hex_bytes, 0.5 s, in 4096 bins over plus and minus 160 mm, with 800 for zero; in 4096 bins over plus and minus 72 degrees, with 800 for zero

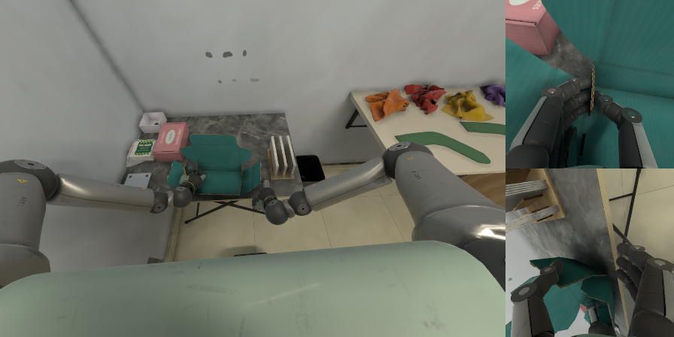R 36 692 326, -18 74 65, -18 63 -76, 82, tips 0 -51 145, 23 48 147, 0 49 147, -23 49 147. L -274 713 436, -5 59 80, 100 -1 7, 0, tips 0 10 144, 23 -5 146, 0 -5 145, -23 -5 145. Camera 753, 0 84 55, 100 0 0

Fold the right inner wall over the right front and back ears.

3FB7B779C7FD80980958B8008008008008008008008008008008008007E180A7EC8028647EEFFF800800800800800800800800800800800800
